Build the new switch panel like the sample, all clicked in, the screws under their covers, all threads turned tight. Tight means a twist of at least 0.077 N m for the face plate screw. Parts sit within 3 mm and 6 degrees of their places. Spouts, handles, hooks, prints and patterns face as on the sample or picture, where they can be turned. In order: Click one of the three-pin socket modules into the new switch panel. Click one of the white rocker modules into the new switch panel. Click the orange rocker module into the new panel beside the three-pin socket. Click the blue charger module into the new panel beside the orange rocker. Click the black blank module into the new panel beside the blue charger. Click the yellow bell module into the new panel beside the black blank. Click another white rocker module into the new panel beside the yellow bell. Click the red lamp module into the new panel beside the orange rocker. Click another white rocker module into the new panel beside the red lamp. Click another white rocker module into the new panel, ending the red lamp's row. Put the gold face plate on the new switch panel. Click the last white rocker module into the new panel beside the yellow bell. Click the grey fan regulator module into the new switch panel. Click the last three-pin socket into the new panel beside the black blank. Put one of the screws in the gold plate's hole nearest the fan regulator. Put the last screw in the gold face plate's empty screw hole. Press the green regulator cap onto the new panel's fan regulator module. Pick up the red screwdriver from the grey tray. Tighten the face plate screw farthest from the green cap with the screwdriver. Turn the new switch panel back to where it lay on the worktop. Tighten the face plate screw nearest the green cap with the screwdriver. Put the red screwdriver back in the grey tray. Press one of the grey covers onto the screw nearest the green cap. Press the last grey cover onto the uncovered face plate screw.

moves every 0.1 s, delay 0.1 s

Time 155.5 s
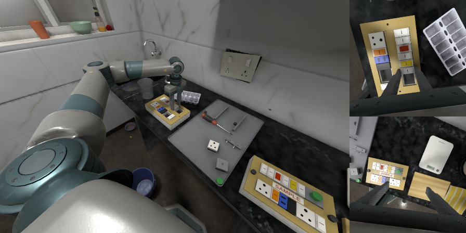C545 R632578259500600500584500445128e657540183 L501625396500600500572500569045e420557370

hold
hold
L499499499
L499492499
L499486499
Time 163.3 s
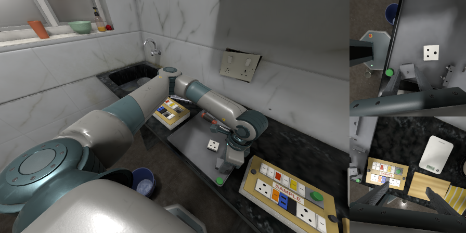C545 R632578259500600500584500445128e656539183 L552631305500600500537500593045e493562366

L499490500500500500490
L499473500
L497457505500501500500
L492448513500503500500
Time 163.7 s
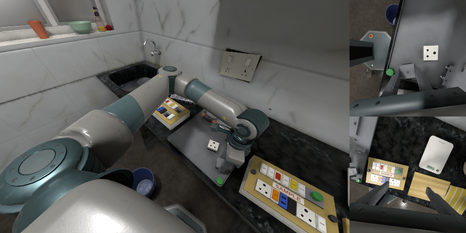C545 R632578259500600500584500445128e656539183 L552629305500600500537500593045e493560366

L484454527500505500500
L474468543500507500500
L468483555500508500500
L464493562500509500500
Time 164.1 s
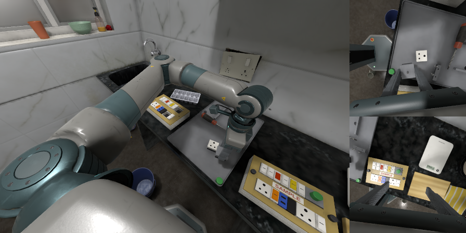C545 R632578259500600500584500445128e656539183 L548613313500600500542500591045e485550370

L464497564500509500500
L464499564500509500500e433503509
L464499564501508500500e437501505
L463500564501508500500e439502502
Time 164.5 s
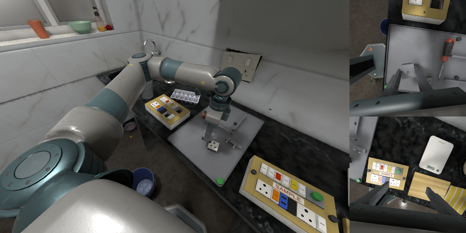C545 R632578259500600500584500445128e656539183 L537612333500600499551501586045e462551374

L463499564501508500500e444502499
L463500564501509500500e448503497
L464500564501509500500e454503496
Re501502503 L464499564501509500500e459502493
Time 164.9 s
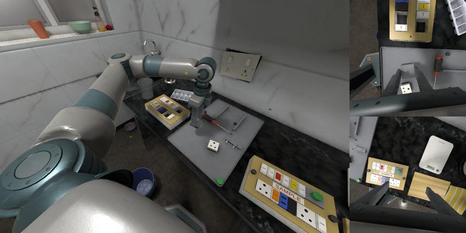C545 R632578259500600500584500445128e656539183 L527612352500600499558500582045e442551374

L464499564501508500500e464502494
L463500564501508500500e469503494
L467503559501508500500e475502493
L472510549501508500500
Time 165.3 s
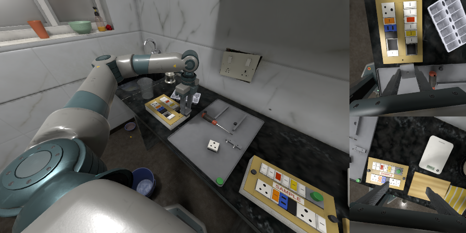C545 R632578259500600500584500445128e656539183 L514612376500600499566500575045e429552372

L480512534501506500500
L489508518
L495503507
hold
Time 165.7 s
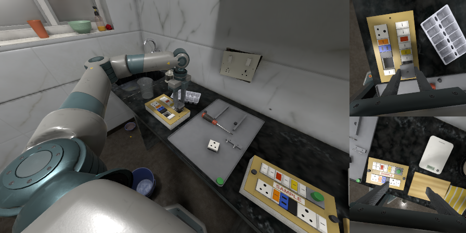C545 R632577259500600500584500445128e656539183 L506615390500600499572500570045e423553371

hold
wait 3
L500499499
L501499498
hold
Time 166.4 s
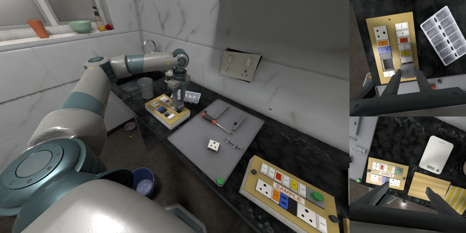C545 R632577259500600500584500445128e656539183 L506615390500600500572500570045e423553371

hold
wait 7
L499503500
L499508500
L499512500
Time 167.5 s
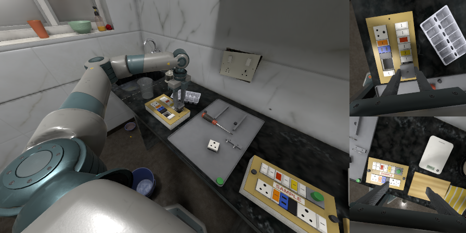C545 R632577259500600500584500445128e656539183 L506615390500600500572500570045e423553371

L499513499
L500512499
L500512499
L500513500500500500500
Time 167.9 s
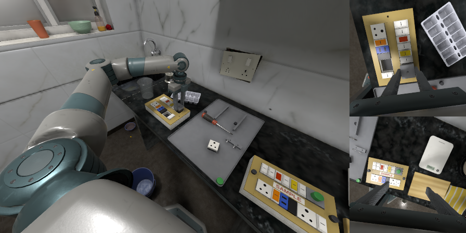C545 R632577259500600500584500445128e656539183 L506620390500600500572500570045e423556371

L499514499
L499510499
L499505499
hold
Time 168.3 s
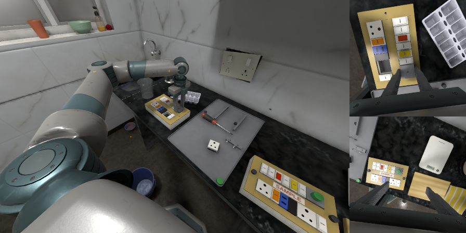C545 R632577259500600500584500445128e656539183 L506624390500600500572500570045e423558371

hold
hold
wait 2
L499500500500500500512
hold
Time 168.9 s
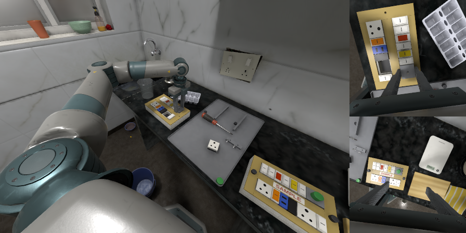C545 R632577259500600500584500445128e656539183 L506624390500600500572500570048e423558371

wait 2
L499499499
L499493499
L499487499
L500487500
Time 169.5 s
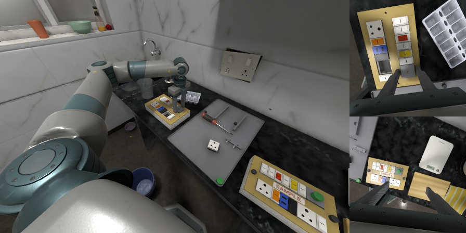C545 R632577259500600500584500445128e656539183 L506624390500600500572500570057e423558371

L500491499
hold
L499498499
hold
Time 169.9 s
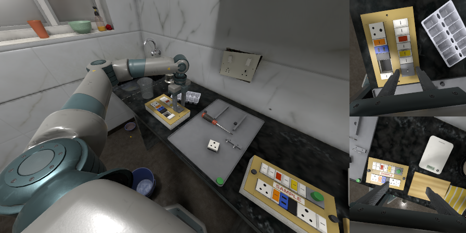C545 R632577259500600500584500445128e656539183 L506621390500600500572500570057e423556371

L499499499500500500460
L499499499500500500460
L499499499500500500462
hold
L500502500
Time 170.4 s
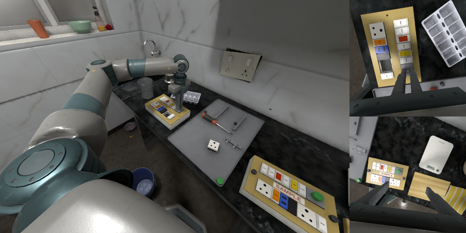C545 R632577259500600500584500445128e656539183 L506621390500600500572500570013e423556371

L500508500
L499514499
L499517499
L499518499
